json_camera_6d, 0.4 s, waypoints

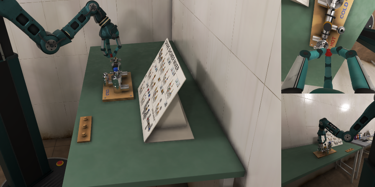R -152 -203 1427, 4 86 50, -99 -4 15, 15, tips 0 -15 152, 15 8 152, -14 8 152. Base. Camera 1544, -5 -86 -50
{"arm": {"position": [-0.152, -0.203, 1.427], "rotation": [-0.152, 0.502, -0.851, -0.987, -0.040, 0.153], "gripper": 0.015, "thumb": [0.000, -0.015, 0.152], "index": [0.015, 0.008, 0.152], "middle": [-0.014, 0.008, 0.152]}, "base": [0.000, 0.000, 0.000]}

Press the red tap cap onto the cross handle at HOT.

{"arm": {"position": [-0.132, -0.216, 1.434], "rotation": [-0.153, 0.505, -0.850, -0.987, -0.037, 0.156], "gripper": 0.000, "thumb": [0.000, -0.004, 0.146], "index": [0.000, 0.000, 0.143], "middle": [0.001, 0.000, 0.143]}, "base": [0.000, 0.000, 0.000]}
